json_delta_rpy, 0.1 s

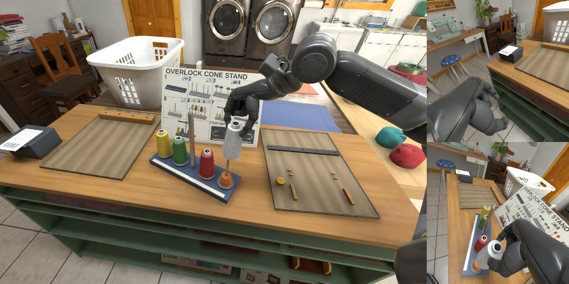R 450 -236 1054, -9 24 -97, 95 31 -1, 22, tips 16 21 124, 16 70 125, 6 45 63, -10 43 56, -22 42 51. L 468 391 933, 24 -40 -88, -87 -50 0, 26, tips 15 -19 124, 15 -75 126, 7 -43 74, -10 -41 66, -21 -39 60. Base. Head -22 36. Camera 117 -32 1336, 69 -30 -66, -37 -93 3

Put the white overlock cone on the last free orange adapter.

{"right": {"position": {"x": -0.4, "y": 2.1, "z": -2.1}, "rotation": {"roll": 0.0, "pitch": -0.1, "yaw": 0.3}, "grip": 0.07}}
